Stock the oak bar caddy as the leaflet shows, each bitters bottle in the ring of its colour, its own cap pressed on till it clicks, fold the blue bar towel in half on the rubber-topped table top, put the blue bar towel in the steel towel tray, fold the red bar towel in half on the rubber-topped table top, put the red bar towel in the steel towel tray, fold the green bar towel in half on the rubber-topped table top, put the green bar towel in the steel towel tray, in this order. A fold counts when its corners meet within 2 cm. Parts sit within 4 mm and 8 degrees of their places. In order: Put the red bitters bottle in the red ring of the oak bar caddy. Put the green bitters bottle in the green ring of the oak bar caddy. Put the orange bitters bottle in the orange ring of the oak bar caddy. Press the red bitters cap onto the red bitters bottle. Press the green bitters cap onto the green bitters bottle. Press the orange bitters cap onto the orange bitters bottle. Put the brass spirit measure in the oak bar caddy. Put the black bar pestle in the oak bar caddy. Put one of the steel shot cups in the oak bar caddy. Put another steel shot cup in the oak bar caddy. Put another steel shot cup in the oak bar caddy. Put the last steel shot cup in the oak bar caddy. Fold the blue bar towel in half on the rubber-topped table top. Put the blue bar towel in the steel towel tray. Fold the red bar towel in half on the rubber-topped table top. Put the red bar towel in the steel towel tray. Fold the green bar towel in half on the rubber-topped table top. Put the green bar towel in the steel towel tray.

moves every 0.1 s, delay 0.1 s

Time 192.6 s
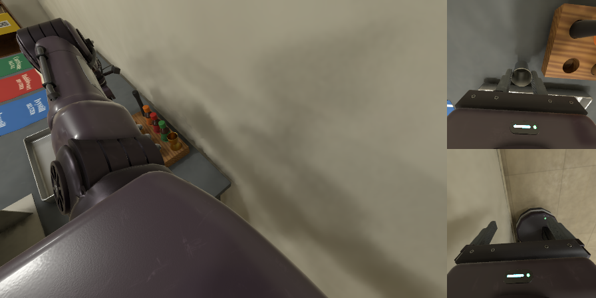C554 R601641162500600500426500433110e564516128 L381636403500600501568500426040e426541336 E548554

L514471488500500501500
L523480480e510457492
L530490475499499500500e512460490
L531496474e510467489
L529498476e509473489
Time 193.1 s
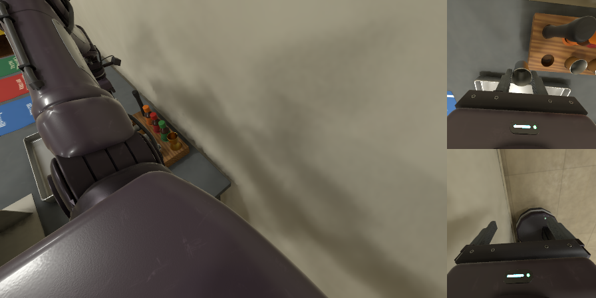C554 R601641162500600500426500433110e564516128 L391625396499600500568501427040e430520331 E548554

L526500479
L521502483
L514506489
L507510494
L502510497
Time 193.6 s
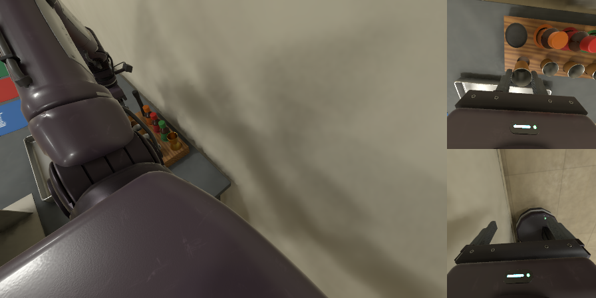C554 R601641162500600500426500433110e564516128 L403626386500600500568500427040e433510327 E548554

L500507498
hold
hold
hold
L500499499
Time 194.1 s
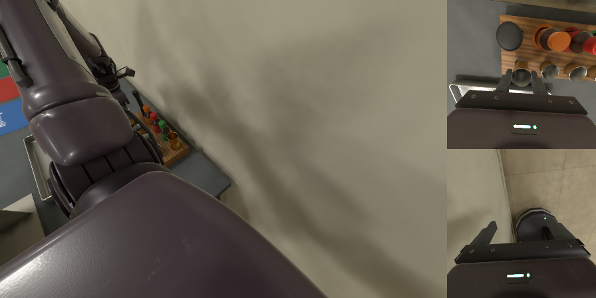C554 R601641162500600500426500433110e564516128 L404630385500600500568500427040e433511328 E548554

L500501499
L500502499
L500503499501501500500
L500504499
L500505498
